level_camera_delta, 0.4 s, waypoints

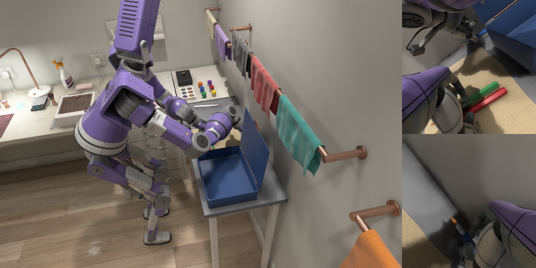R 200 1021 1060, 9 89 -45, 99 -4 12, 2, tips 17 33 106, 19 57 108, 6 44 68, -10 41 60. L -27 1024 1129, 0 100 0, -98 0 -18, 12, tips 17 -28 106, 17 -67 108, 6 -43 74, -10 -40 66. Base. Camera 1757, -4 65 76, 100 6 0

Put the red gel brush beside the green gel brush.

R500500500500500500498t500501499i500497499m500500500r500500500 L499479512500506500501t500500500i500501501m500500500r500500500 B500500500
